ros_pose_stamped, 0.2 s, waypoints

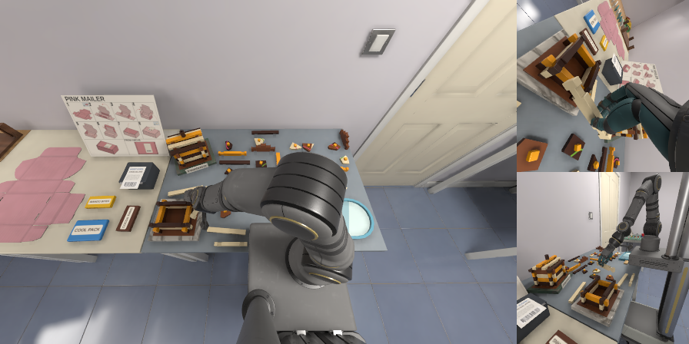R 269 378 136, 33 -11 -94, 31 95 0, 10, tips 13 28 105, 18 50 106, 4 51 106. Base. Head 0 58. Camera 8 160 745, 53 0 -85, 0 -100 0
pose: {position: {x: 0.2687, y: 0.3779, z: 0.1356}, orientation: {x: 0.152, y: 0.973, z: -0.029, w: 0.172}}
gripper: {position: 0.0097}
thumb: {thumb_x: 0.0130, thumb_y: 0.0282, thumb_z: 0.1045}
index: {index_x: 0.0182, index_y: 0.0502, index_z: 0.1060}
middle: {middle_x: 0.0038, middle_y: 0.0510, middle_z: 0.1055}
base: {forward: 0.0000, left: 0.0000, turn_left: 0.000}
head: {pan: 0.000, tilt: 1.014}

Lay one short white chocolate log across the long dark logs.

pose: {position: {x: 0.2403, y: 0.4403, z: 0.1364}, orientation: {x: 0.008, y: 0.984, z: -0.003, w: 0.177}}
gripper: {position: 0.0000}
thumb: {thumb_x: 0.0138, thumb_y: 0.0377, thumb_z: 0.1016}
index: {index_x: 0.0176, index_y: 0.0431, index_z: 0.1038}
middle: {middle_x: 0.0038, middle_y: 0.0483, middle_z: 0.1039}
base: {forward: 0.0001, left: 0.0000, turn_left: 0.000}
head: {pan: -0.002, tilt: 1.008}
